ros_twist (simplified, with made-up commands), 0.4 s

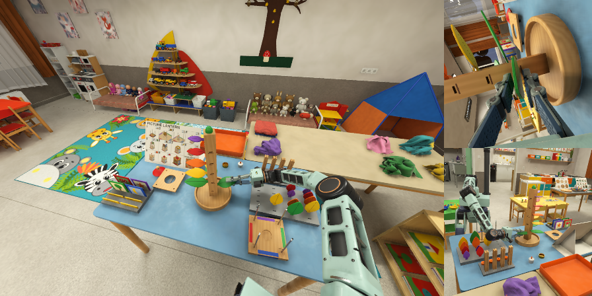R 459 413 109, -51 83 -21, 15 -16 -98, 20. Base. Camera -8 180 794, 65 40 -64, 52 -85 0

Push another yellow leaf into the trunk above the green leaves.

twist: {linear: {x: 0.061, y: -0.100, z: 0.025}, angular: {x: 0.00, y: 0.00, z: 0.01}}
gripper: {position: 0.020}
cmd_vel: {linear: {x: 0.000, y: 0.000}, angular: {z: 0.000}}
